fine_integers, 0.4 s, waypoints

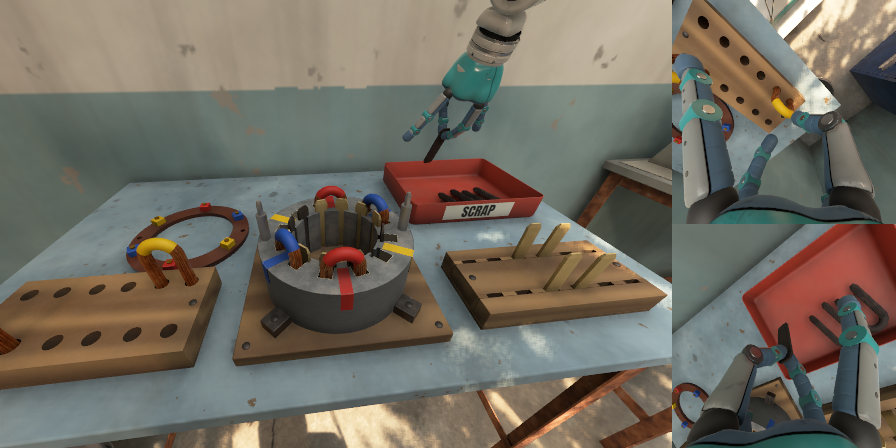R 640 -204 1000, 37 10 -93, -87 -32 -38, 0, tips 0 -5 122, 75 0 122, 0 5 122, -80 0 121. L 292 353 1003, -1 0 -100, -100 -10 1, 26, tips 0 20 123, 94 0 111, 0 -20 123, -94 0 110. Base. Head 0 36. Camera 164 0 1127, 81 0 -58, 0 -100 0
64010,-20408,99988,-23082,16234,-3578,0,0,-460,12156,7545,0,12223,0,538,12241,-7986,0,12066,29219,35317,100277,23217,-21048,-78,2617,0,2006,12337,9398,0,11054,0,-1951,12312,-9426,0,11031,0,0,0,-8,6206

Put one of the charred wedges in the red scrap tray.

65609,-21409,93188,-22116,16824,-3703,52,0,2706,8988,7599,0,12181,0,-3594,6787,-8349,0,11847,29204,35305,100324,23215,-21046,-82,2634,0,1989,12331,9639,0,10819,0,-1985,12325,-9741,0,10719,2,1,-4,-10,6205
